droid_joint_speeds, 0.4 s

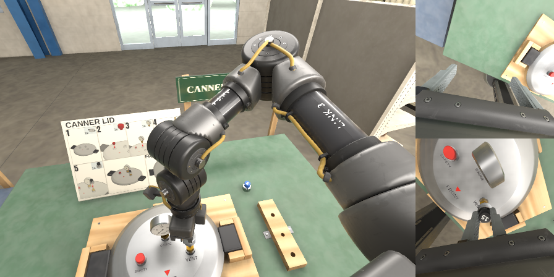R joints 106 12 -111 128 -67 2 145, 383 -101 152, 0 0 -100, 85 -52 0, 22. L joints -34 137 32 123 -58 24 157, 435 367 282, 0 0 -100, 0 -100 0, 110. Torso joints 772. Base. Head -25 38. Camera 129 -37 660, 71 -33 -62, -42 -91 0

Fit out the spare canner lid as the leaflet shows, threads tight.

[-0.04, 0.00, -0.02, -0.02, 0.00, -0.04, -0.03, 1.00, -0.01, 0.01, 0.00, -0.02, 0.00, 0.01, -0.01, 0.00, -0.001, 0.000, 0.000, 0.000, 0.00, 0.00]
